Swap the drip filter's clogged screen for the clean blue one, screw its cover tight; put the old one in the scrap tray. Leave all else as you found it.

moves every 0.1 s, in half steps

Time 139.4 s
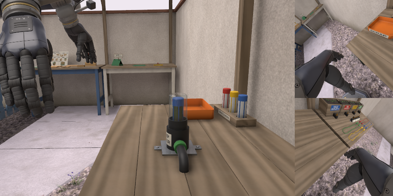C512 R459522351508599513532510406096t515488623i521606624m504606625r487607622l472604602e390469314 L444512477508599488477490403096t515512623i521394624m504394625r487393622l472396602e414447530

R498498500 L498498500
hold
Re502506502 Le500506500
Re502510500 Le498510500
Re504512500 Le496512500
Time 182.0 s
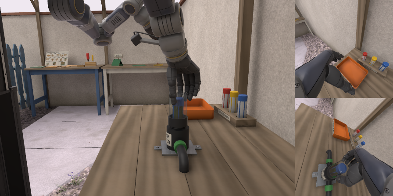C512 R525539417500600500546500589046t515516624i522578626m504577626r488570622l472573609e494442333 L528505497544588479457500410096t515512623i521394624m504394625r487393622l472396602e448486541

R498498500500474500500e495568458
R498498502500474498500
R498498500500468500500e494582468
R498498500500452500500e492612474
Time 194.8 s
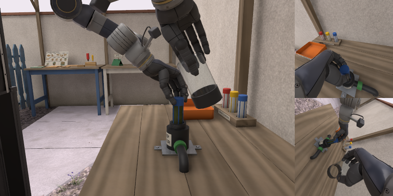C512 R524512367545589500508496600046t515518624i522579626m504579625r488573621l472574609e443470292 L525540417530588464423500436026t515473624i521433626m504432625r488439622l472437609e492501495

L498478502t502471490i500519494r500501500l500501500e508486499
L498458502t502473490i500518494m501511496e512480497
L498446500t502475492i499517495e514480495
L498444502t502477493i499515496m500510497e512480495
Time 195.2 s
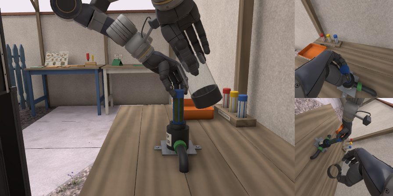C512 R524512367545589500508496600046t515518624i522579626m504579625r488573621l472574609e443470292 L525533417530588464424500436026t515473624i521433626m504432625r488440622l472437609e494497494

L501446516500498500500t501479494e508478505
L508452536500492500500t501480494i499514496m500509497e501480522
L516472565500486500500t501480494i499513496e487488545
L522494589500482500500t501481494i499512496e470498564
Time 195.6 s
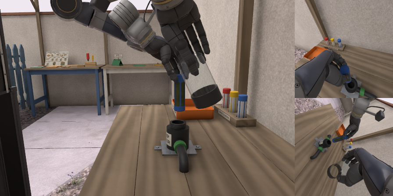C512 R524512367545589500508496600046t515518624i522579626m504579625r488573621l472574609e443470292 L527523424532588466427500431027t515474624i521433626m504432626r488440622l472437609e494493499

L525506601500480500500e459504573
L525508603500480500500t502479494i499513496e453502571
L523508601500480498500t502475492i499514496m501509497e450500567
L522508599500480498500t502473491i499515495m501510497e450498561
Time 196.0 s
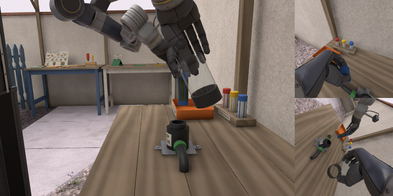C512 R524512367545589500508496600046t515518624i522579626m504579625r488573621l472574609e443470292 L533525446537588471438500421027t515474624i521434625m504432625r488440622l472437609e484494515

L524508599500480500500t502481495i499512497m501508498e449498553
L526506598500478500500t502482495e451496547
L524506599500478500500i499511497e451496543
L524508599502480500500t501482495e452496539
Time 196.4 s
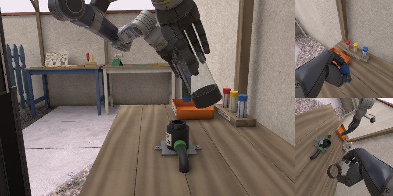C512 R524512367545589500508496600046t515518624i522579626m504579625r488573621l472574609e443470292 L539527468541588477451500413027t515475624i521433626m504432626r488440622l472437609e473493526

L524508599502480500500e456496533
L524506599500480500500t501483496m500507497e460496527
L524506599500480500500e465494522
L526506598500478498500e471494518
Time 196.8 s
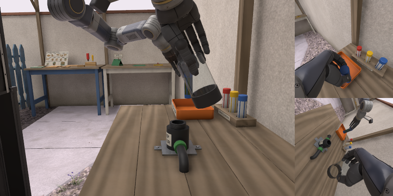C512 R524512367545589500508496600046t515518624i522579626m504579625r488573621l472574609e443470292 L545529490544588483465500406027t515475624i521434626m504433625r488440622l472437609e463492532

Rt503529492i498481496m502489497 L524510597500480498500e477496512
L522516589502482500500t501481495e481500509
L516534567502486500500e488510501
L509550542500490500500t501478493i500513496m500508497e492520495
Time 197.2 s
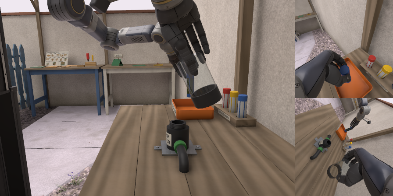C512 R524512367545589500508496600046t516518624i521579625m505579625r488573621l472574609e443470292 L550532507546588489477500403027t515475624i521434626m504433625r488440622l472437609e459492535

Rt502531491 L503558520t502477493e491524493
L498558506t502476492i500514495m501509497e495524490
L498552500t502476492e497522490
L498546498i499515496e497520490
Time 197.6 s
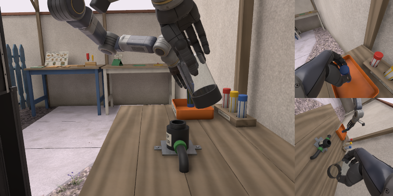C512 R524512367545589500508496600046t516518624i521579625m505579625r488573621l472574609e443470292 L551546511546588490480500402026t515474624i522434625m504432625r488440622l472437609e457497533

L498534498t502475492i498515496m500510497e499516492
L496524500e500510494
L496510500
Lt502477493i500515495
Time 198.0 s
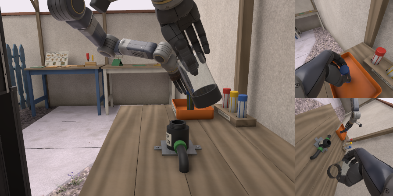C512 R524512367545589500508496600046t516518624i521579625m505579625r488573621l472574609e443470292 L551551511546588491480500402027t515474624i521433626m504432626r488440622l472437609e456500532

L498500498t502479494i500514496m501509497
hold
Lt501480494i499513496
hold
Lt500490498i499506499m500504499
Lt501500500i501500500m500501500
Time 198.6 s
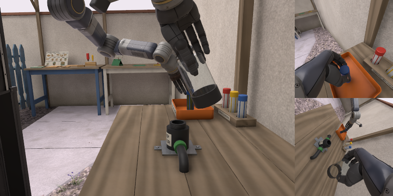C512 R524512367545589500508496600046t516518624i521579625m505579625r488573621l472574609e443470292 L551551511546588491480500402028t515475624i521433626m504432626r488440622l472437609e456500532

Lt500501500i500499500m500498500r500498500l500498500
Lt500502500i500497500m500497500r500497500l500497500
L492490503t500503500i500496500m500496500r500495500l500495500
L482470503t500507500i500492500m500493500r500490500l500489500
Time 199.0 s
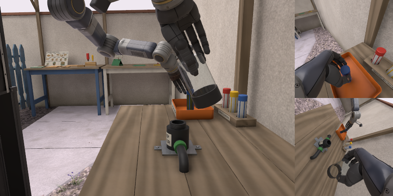C512 R524512367545589500508496600046t516518624i521579625m505579625r488573621l472574609e443470292 L550550511546588490480500402035t516479624i522429626m504428626r488435622l472433609e456500532

L474452506t500509500i500490500m500491500r500485500l500486500
L468442508t500506500r500487500l500487500e481478519
L476440498500498498500i499497499m500497499e497474514
L495442478500494498500e524480500
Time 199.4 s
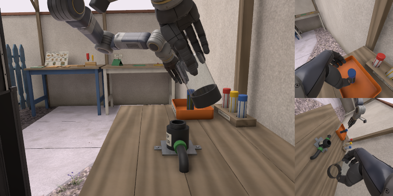C512 R524512367545589500508496600046t516518624i521579625m505579625r488573621l472574609e443470292 L545538511547588491481500402050t515486624i521421625m504421625r488421622l472418609e452496535

L521456457500492498500e557490482
L550478439500488498500e588498460
L566494430500486498500e601502443
L569498425500486496500e600498431
